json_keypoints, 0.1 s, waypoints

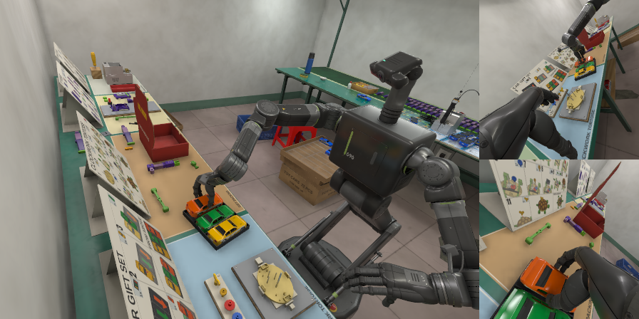R 645 -209 66, 9 3 -100, 21 -98 -1, 49, tips 14 9 124, 24 73 126, 6 73 126, -10 42 56, -22 42 51. L 460 334 160, 23 -29 -93, -60 71 -37, 96, tips 15 12 123, 21 -106 124, 4 -106 125, -13 -107 122, -28 -104 102. Base. Camera 963 428 720, -49 -68 -54, -85 51 12
{"right": {"points": [634.4, -213.1, 185.7, 637.6, -175.4, 66.7, 652.1, -243.2, 65.8], "thumb": [14.5, 9.1, 124.4], "index": [24.2, 73.4, 125.8], "middle": [6.0, 73.5, 125.5], "ring": [-10.1, 42.2, 56.2], "little": [-21.8, 41.8, 51.3]}, "left": {"points": [432.0, 369.0, 271.6, 425.4, 375.1, 138.7, 494.9, 293.0, 182.0], "thumb": [15.0, 12.0, 123.1], "index": [21.1, -105.7, 124.2], "middle": [4.0, -106.2, 125.3], "ring": [-12.6, -106.9, 121.5], "little": [-28.1, -104.4, 102.2]}, "base": [0.0, 0.0, 0.000]}

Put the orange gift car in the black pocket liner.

{"right": {"points": [629.3, -213.7, 180.2, 634.2, -182.7, 61.1, 645.7, -236.9, 60.3], "thumb": [16.6, 32.6, 121.4], "index": [22.9, 60.9, 123.4], "middle": [5.5, 61.9, 122.2], "ring": [-10.5, 41.7, 56.7], "little": [-21.2, 41.0, 51.9]}, "left": {"points": [431.3, 368.5, 272.3, 424.5, 374.6, 139.3, 494.2, 292.6, 182.6]}, "base": [0.1, 0.6, 0.000]}
